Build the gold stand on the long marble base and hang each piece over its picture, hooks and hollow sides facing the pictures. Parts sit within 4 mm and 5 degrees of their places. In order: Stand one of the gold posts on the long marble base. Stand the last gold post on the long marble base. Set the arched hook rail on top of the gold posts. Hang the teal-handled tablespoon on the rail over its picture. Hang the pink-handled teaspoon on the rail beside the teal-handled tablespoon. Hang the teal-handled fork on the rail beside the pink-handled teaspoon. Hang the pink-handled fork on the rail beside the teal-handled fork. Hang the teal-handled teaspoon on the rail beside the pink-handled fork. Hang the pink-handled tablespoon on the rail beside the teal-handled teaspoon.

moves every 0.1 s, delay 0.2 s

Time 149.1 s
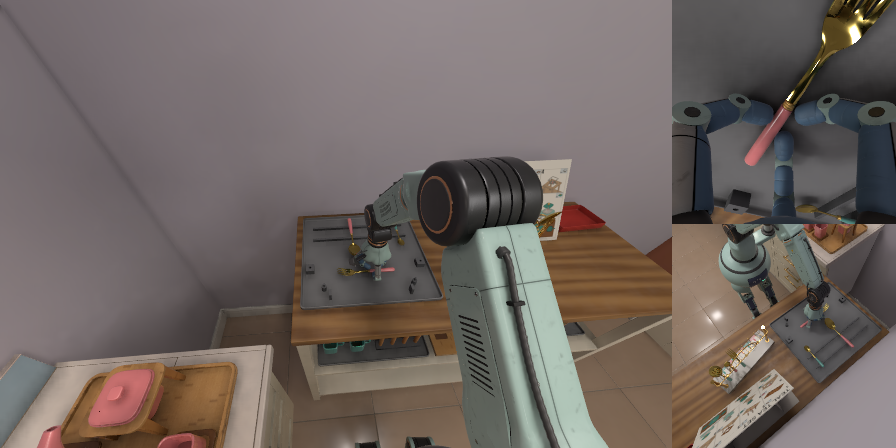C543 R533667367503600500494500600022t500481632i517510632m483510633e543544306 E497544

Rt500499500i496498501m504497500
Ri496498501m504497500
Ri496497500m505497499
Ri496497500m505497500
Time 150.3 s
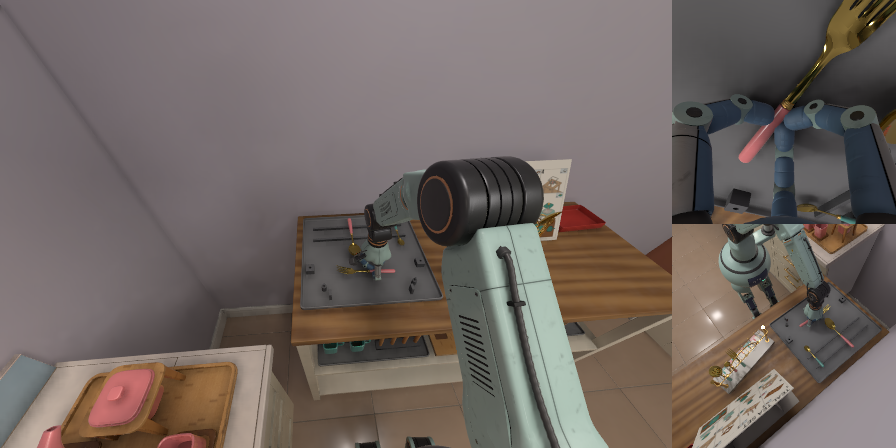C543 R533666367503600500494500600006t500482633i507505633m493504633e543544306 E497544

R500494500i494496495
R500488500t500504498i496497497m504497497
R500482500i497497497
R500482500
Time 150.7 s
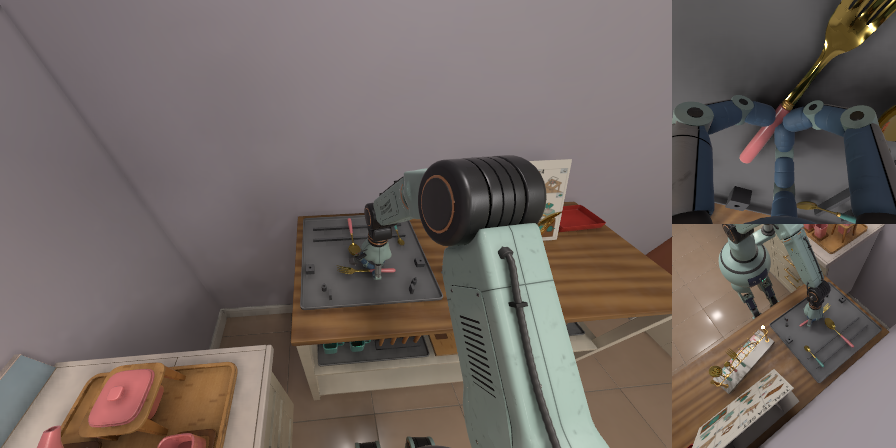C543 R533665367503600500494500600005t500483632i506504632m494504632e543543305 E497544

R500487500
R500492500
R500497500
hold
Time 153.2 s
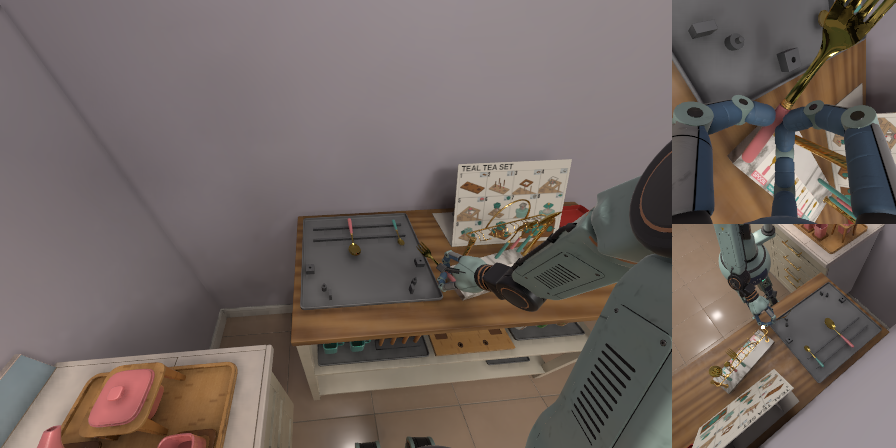C543 R584643351483572567570461560005t500483633i506504632m494504632e572521277 E497544

R547492498514507522500
R547493505515505521500
R547493514517502520500
R546494522519500519500
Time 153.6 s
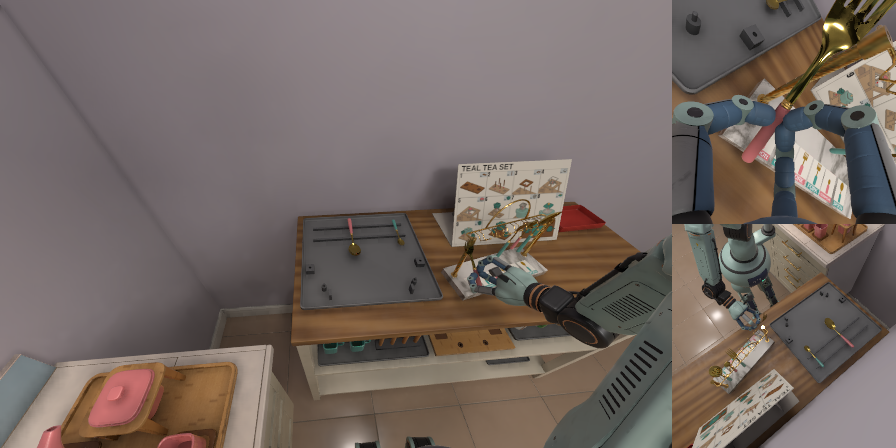C543 R604639347471551581587480544005t500483633i506505632m494504632e591528278 E497544

R542495528519499516500
R536496530517499512500
R525498526513499508500
R513499518509499505500
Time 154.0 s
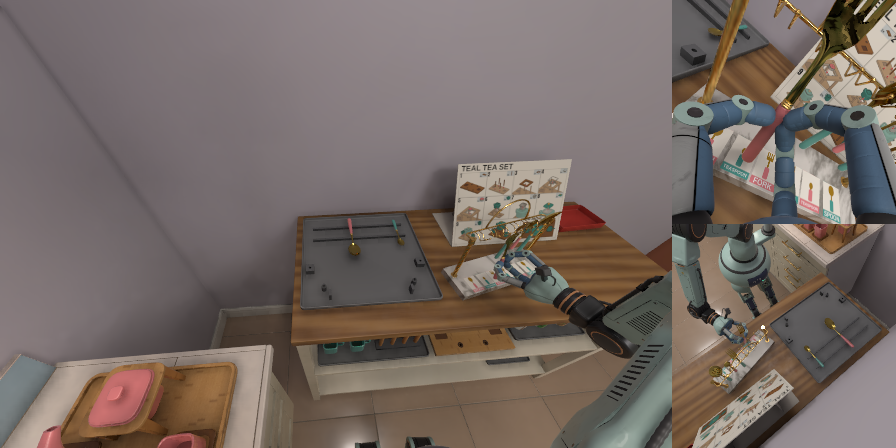C543 R623635356461519590591495541005t500483633i506505632m494504632e611546283 E497544

R505499509
R501499503
hold
hold
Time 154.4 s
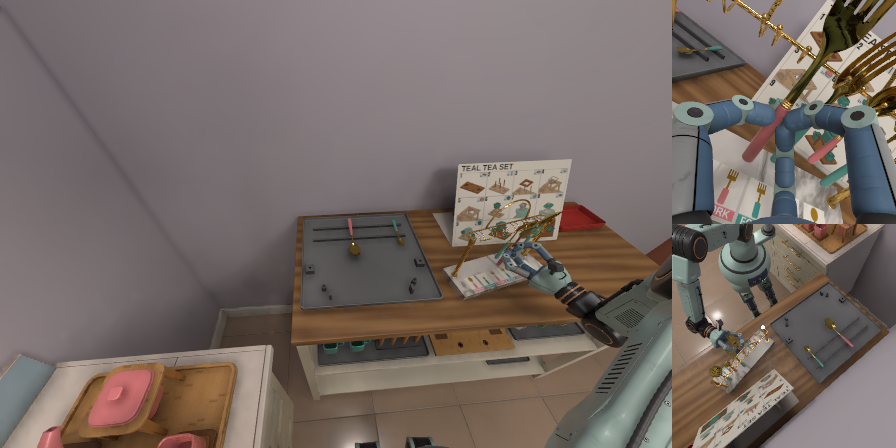C543 R631634364458503591591498542005t500483633i506505632m494504632e617558286 E497544

R498500505
R497499509
R496499512
R495500513
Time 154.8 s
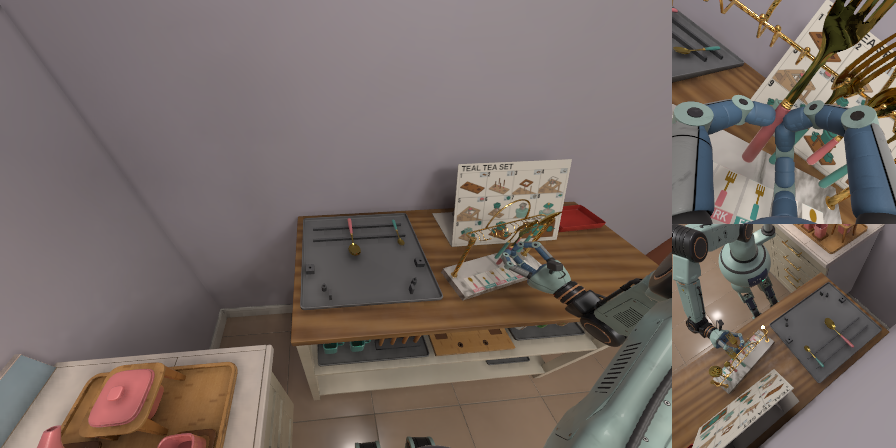C543 R630633365458503591591497542005t500483633i506505632m494504632e617558287 E497544

R496502512
R497504509
R498507506
R499510503
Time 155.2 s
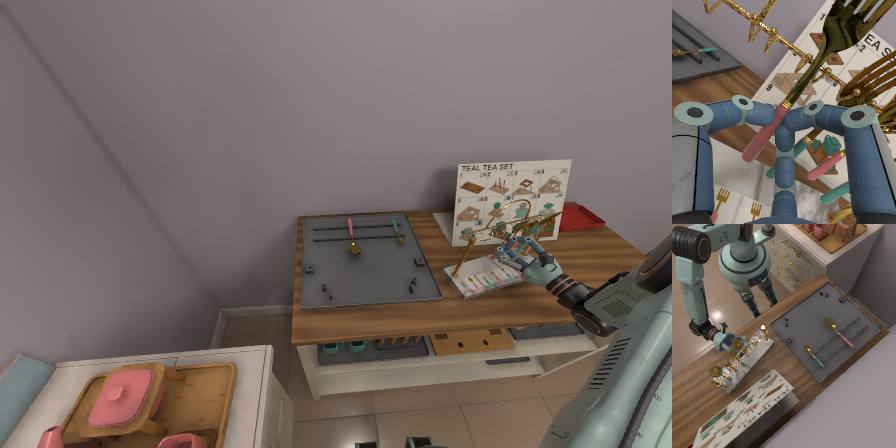C543 R629633369458503591591497542005t500483633i506505632m494504632e615558290 E497544

R500511501
R500511500
R500508500
R500505500
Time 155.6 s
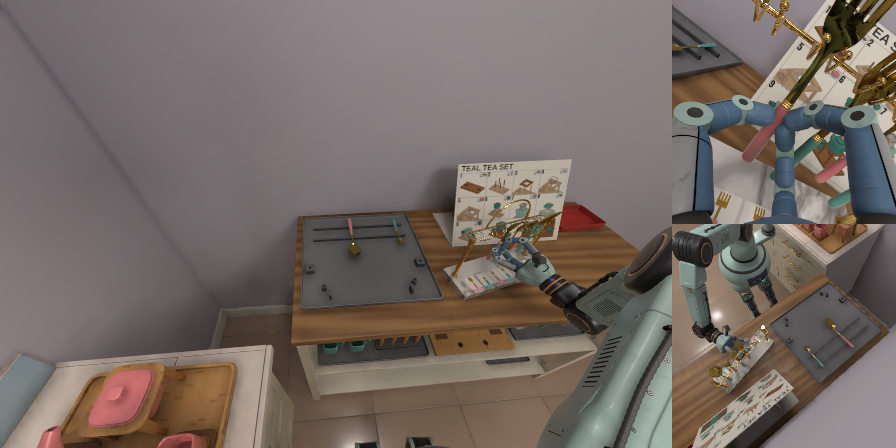C543 R628638372458503591591497542005t500483633i506505632m494504632e616562291 E497544

hold
hold
hold
Ri498498498m503497497
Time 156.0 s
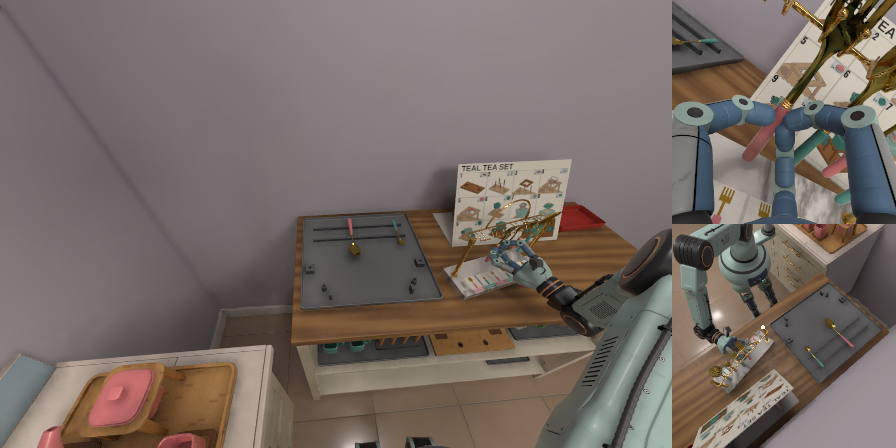C543 R628640372458503591591497542005t500483633i506505632m494504632e617564292 E497544

Rt500502499i502500499m498500499
Rt500501500i507503500m493503500
Rt500500501i508504501m491504500
Rt500499500i507503501m492504501
Rt500499500
Rm498501500
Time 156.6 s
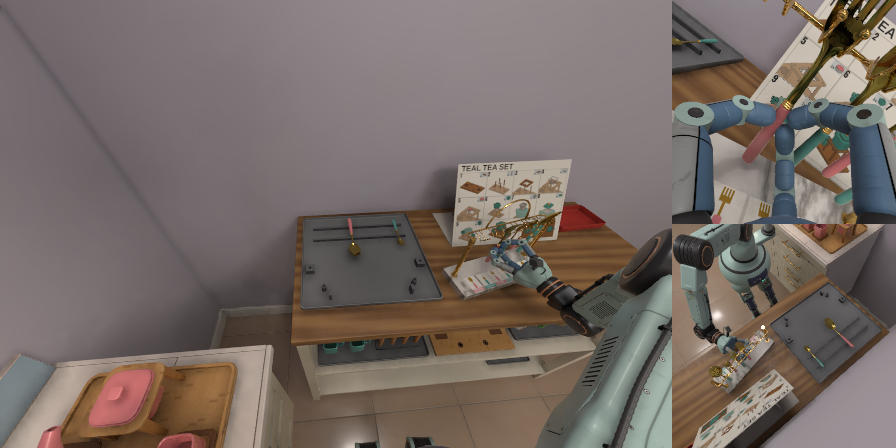C543 R628640372458503591591497542012t500483633i511507632m489507632e617564292 E497544

hold
hold
Rt500501500
hold
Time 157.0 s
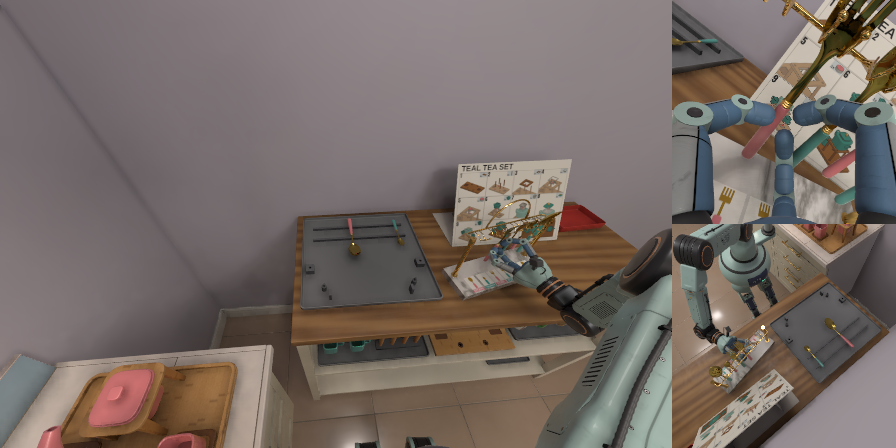C543 R628640372458503591591497542019t500482633i515509633m485509633e617564292 E497544

hold
hold
hold
R503500493
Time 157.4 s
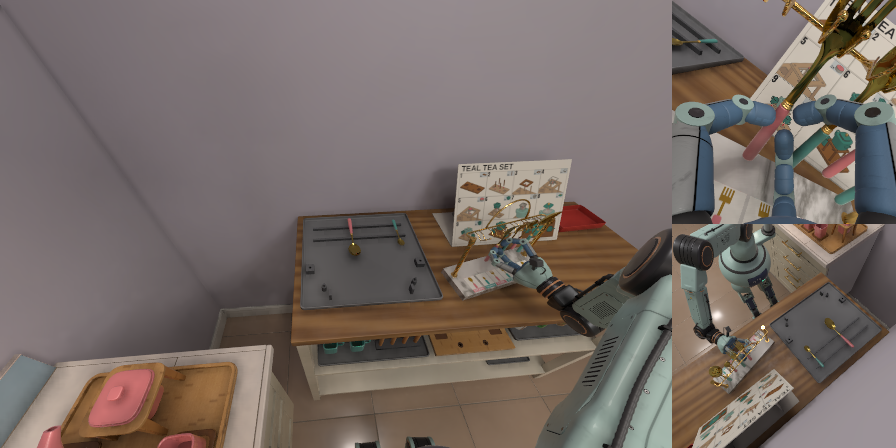C543 R628640372458503591591497542018t500483633i515509633m485509632e617564292 E497544

R505500485t500497500i502501500m498501500
R501499476498498496500
R491499471495495492500
R475498470492492486500
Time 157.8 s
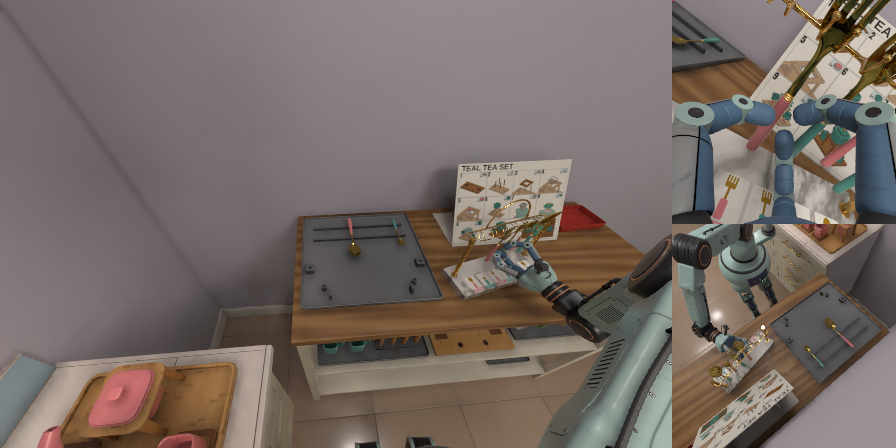C543 R629640369459503591591497542019t500483633i515509633m485509632e618563290 E497544

R460498471490490481500
R453498473489489478500
R451498476489488476500
R452498480490488475500
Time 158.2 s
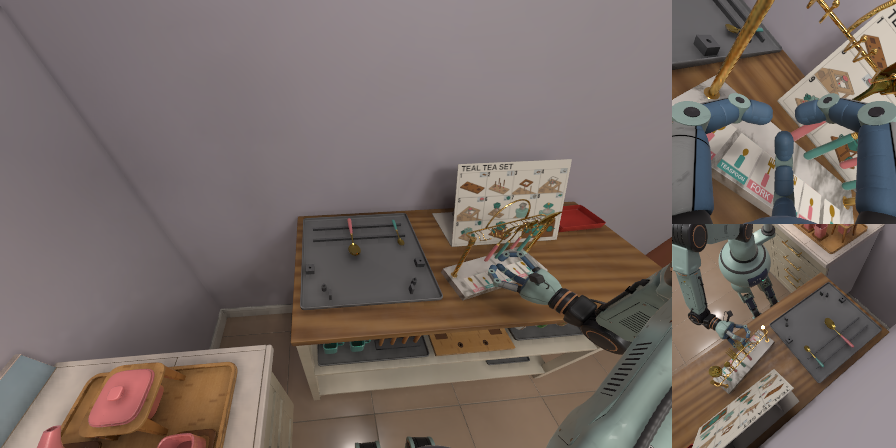C543 R617640354452525584583482553023t500480633i517510633m483510632e613550285 E497544

R454498485492490474500
R457498492494491473500
R461499497496491473500
R467499502499492473500
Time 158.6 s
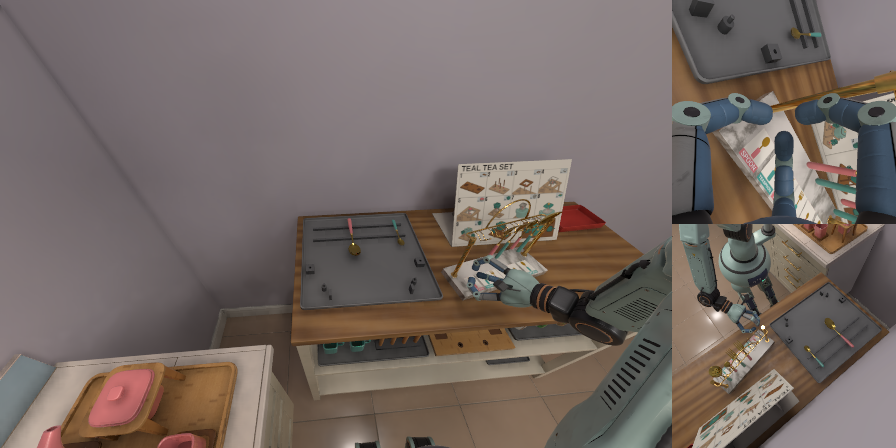C543 R596640346455553572563461568023t500480633i517510633m483510632e594531280 E497544

R471499507500491473500
R475500511501490474500
R479501513501490475500
R482501515500489475500
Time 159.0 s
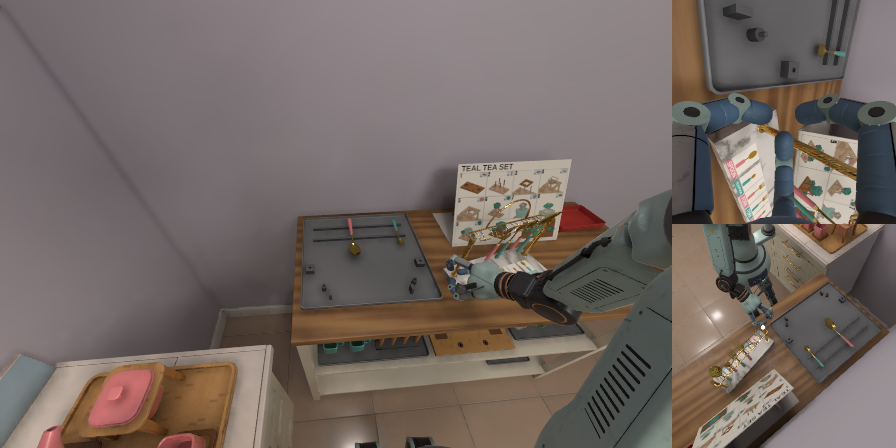C543 R583640347472569567532442574023t500480633i517510633m483510632e576521275 E497544

R484500518500488474500
R486501521499487475500
R488502523498486476500
R490502525496485476500
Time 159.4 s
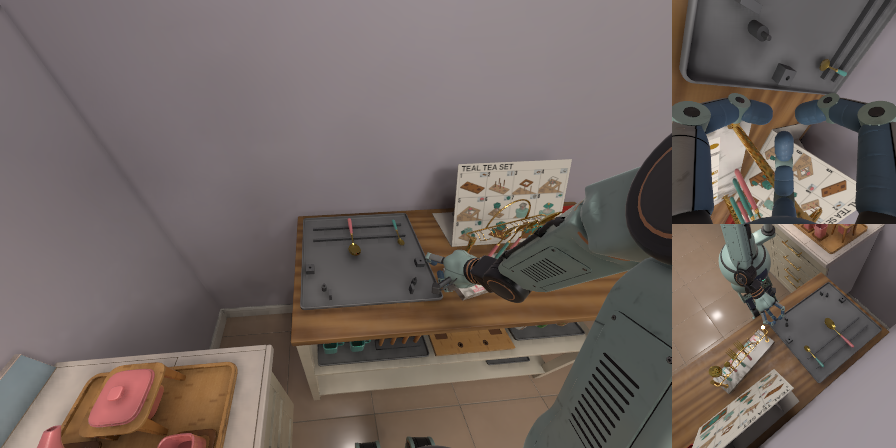C543 R576641354489576564495435576023t500480633i517510633m483510632e565518274 E497544

R490503527494485476500
R491503529492485478500
R492503532490484480500
R495504531490484485500
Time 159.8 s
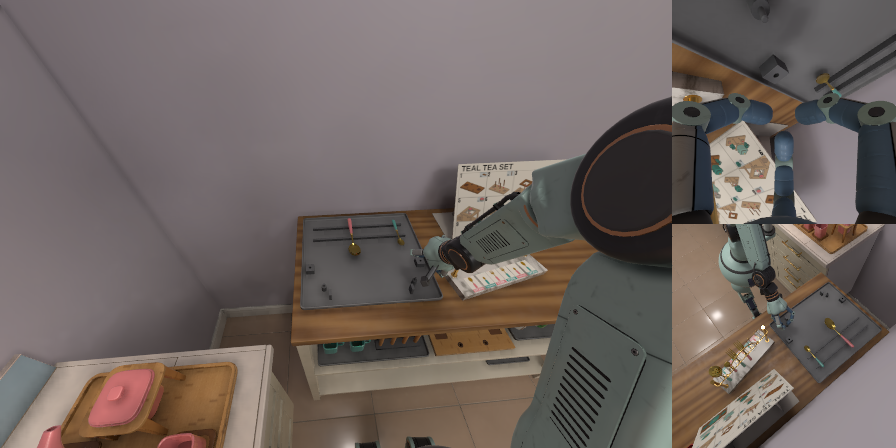C543 R571642365504582557457450575023t500480633i517510633m483510632e560520279 E497544

R495504530490485489500
R495504530489485491500
R496507537487483493500
R495510544485480496500
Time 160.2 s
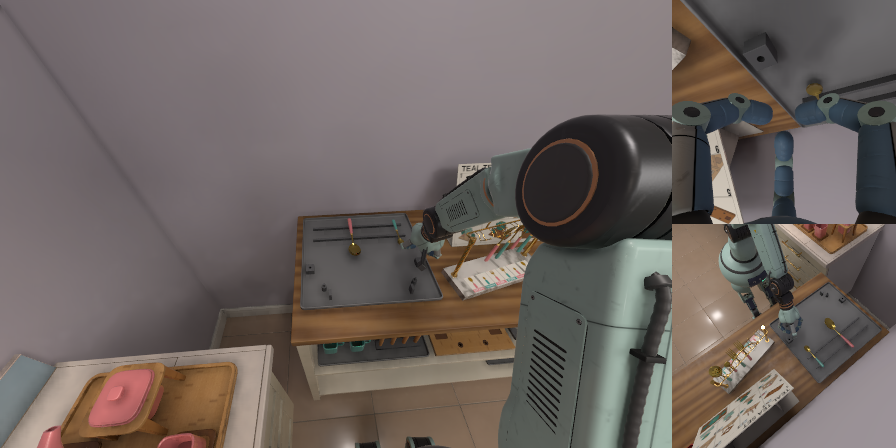C543 R568644378510589545431473567023t500480633i517510633m483510632e557526288 E497544

R493512547485477499500
R493512546486475501500
R492512541489474502500
R491513538491473501500
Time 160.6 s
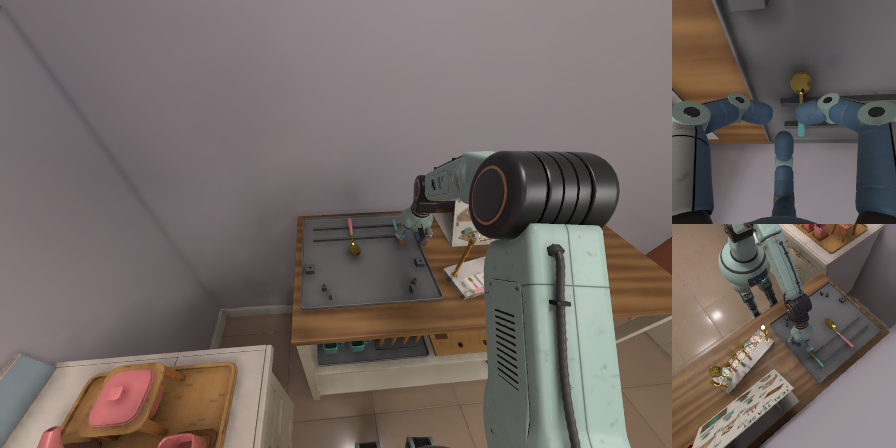C543 R565649397503596526412490546023t500480633i517510633m483510632e558541304 E497544

R491513533493473498500
R491513527495475496500
R493509518497482495500
R495505510499488496500
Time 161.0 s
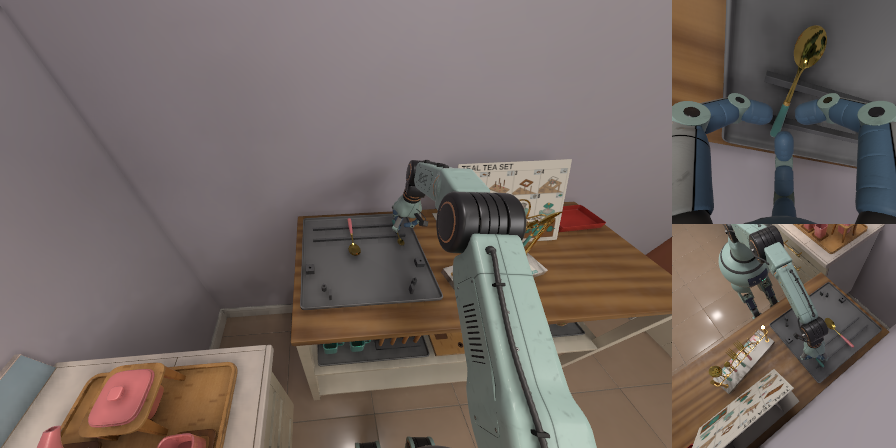C543 R561655411497599512400496509023t500480633i517510633m483510632e559566319 E497544

R498501505
hold
R500499501500500500500
hold
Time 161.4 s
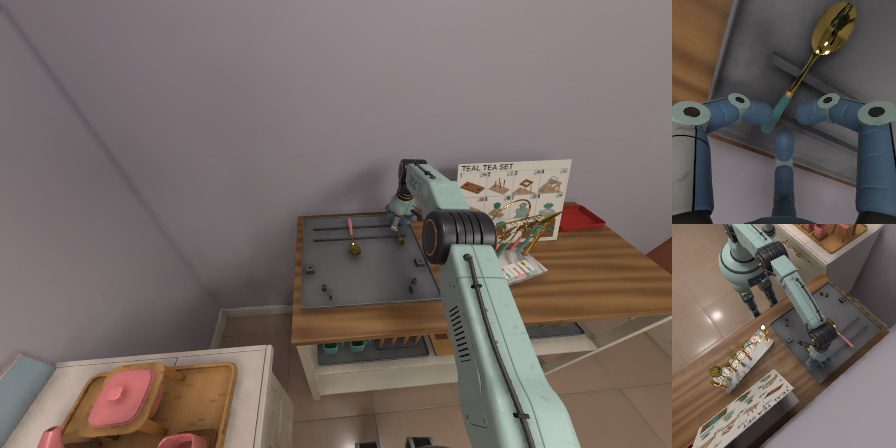C543 R559657415499600509400500494023t500480633i517510633m483510632e557580324 E497544

hold
R499503501
R499508502501500500500
R499513502
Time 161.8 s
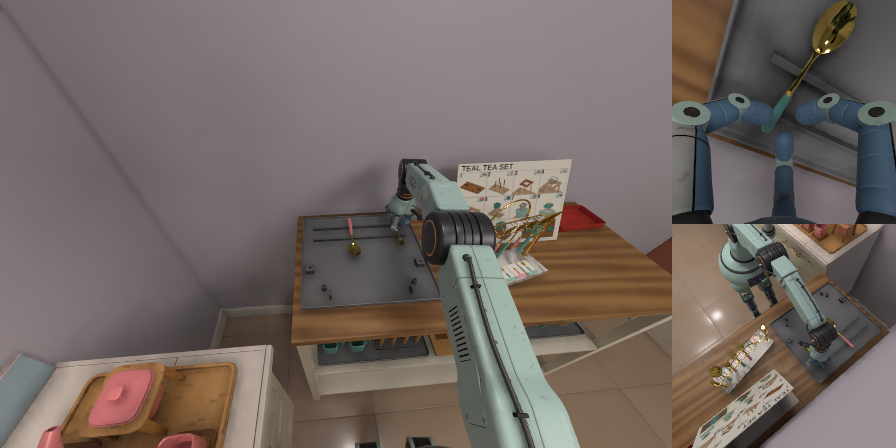C543 R559657415499600509400500494023t500480633i517510633m483510632e557580324 E497544

R498514502
R499511502
R500507500
R500504500
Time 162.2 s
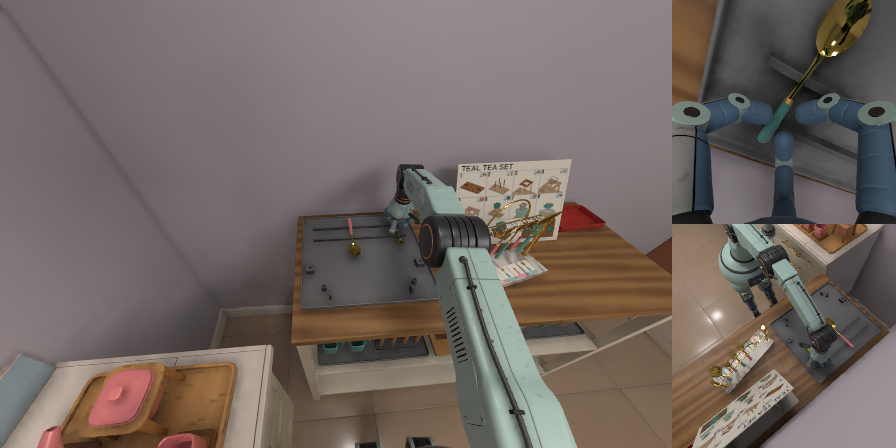C543 R559662416499600510400500494023t500480633i517510633m483510632e557583325 E497544

R500501500
hold
Rt500506500i495498500m504498500
hold
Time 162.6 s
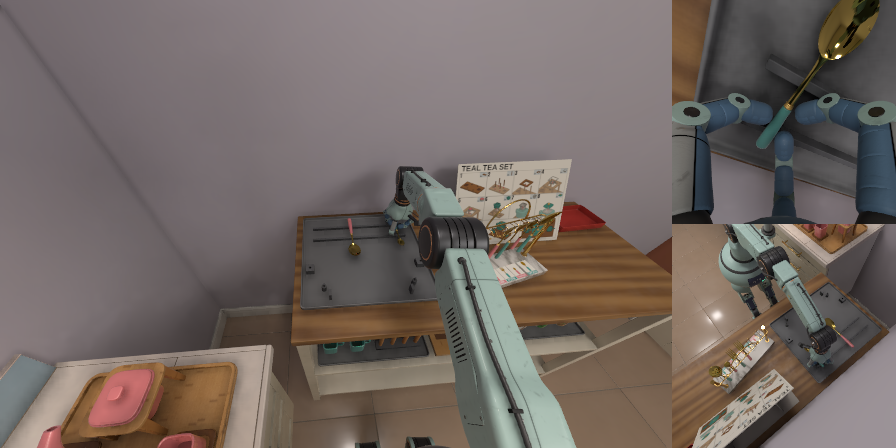C543 R559664416499600510400500494023t500480633i517510633m483510632e557585325 E497544

Ri495497500m504498500
Rt500504500i495497500m504497500
Rt500499500i495497500m504497500
Ri500500499m504497500
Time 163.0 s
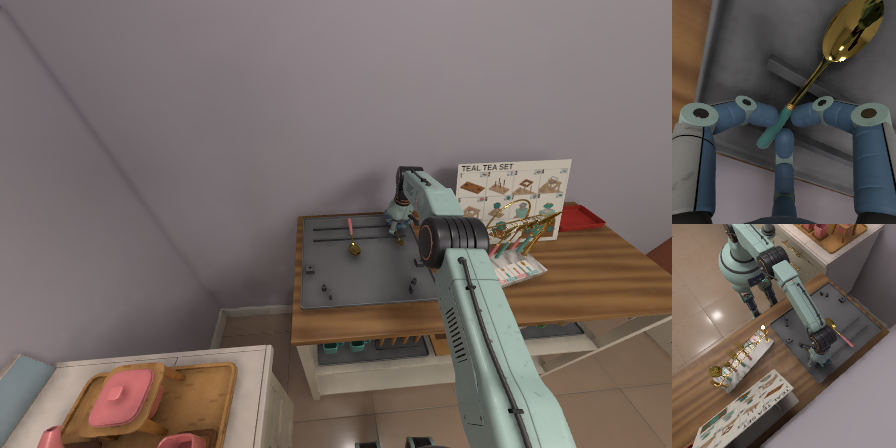C543 R559664416499600510400500494014t500485633i513508633m486508633e557584325 E497544

R500501500m505497499
Rm505497499
hold
Rm504497500
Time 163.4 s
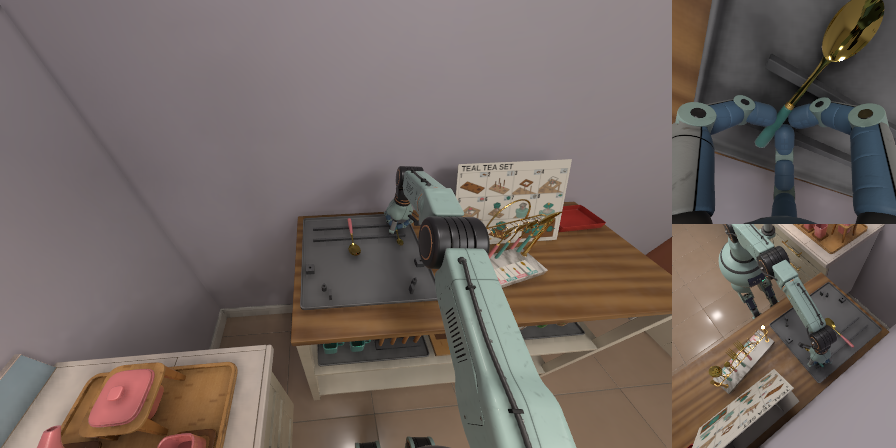C543 R559664416499600510400500494011t500484633i511507632m491506633e557584325 E497544

Rm504496500
Rt500503498i498498499m502498498
Rt500505497i495497497m504496495
Rt500507496i493496495m506495493
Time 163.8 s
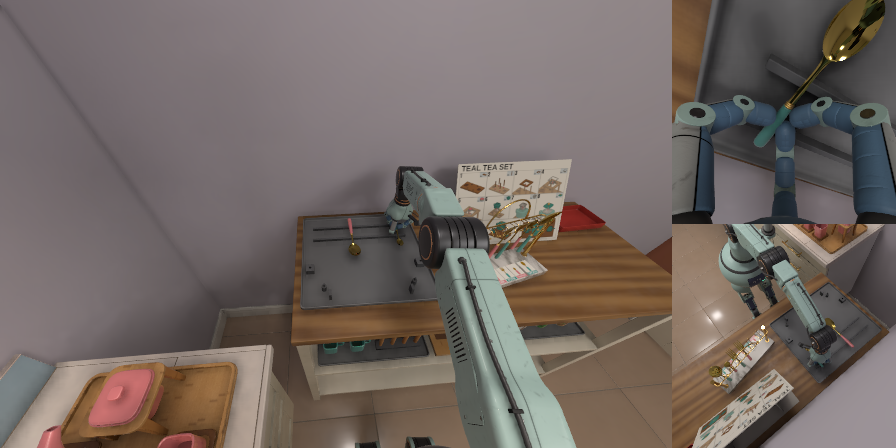C543 R559664416499600510400500494009t500484633i512507632m494505634e557584325 E497544

R500500500i495497496
R500496500t500506497i496497497
R500490500m505495496
R500484500
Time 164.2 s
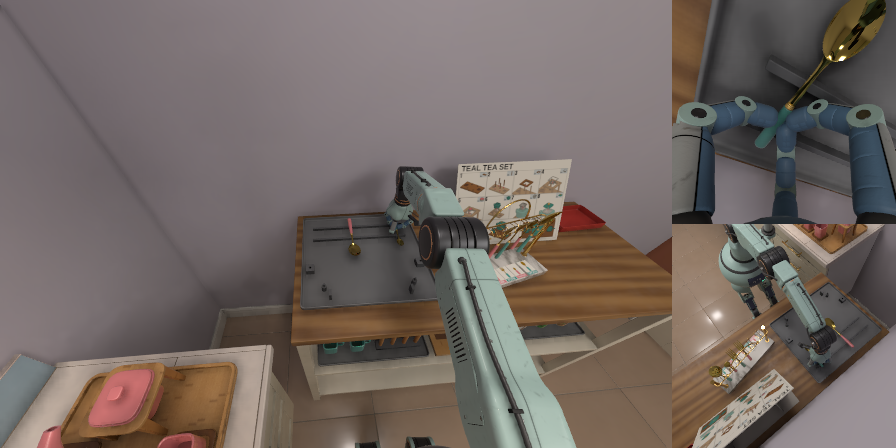C543 R559664416499600510400500494005t500485632i509506630m495505631e557584325 E497544

R500481500
R500484500
R500490500
R500495500
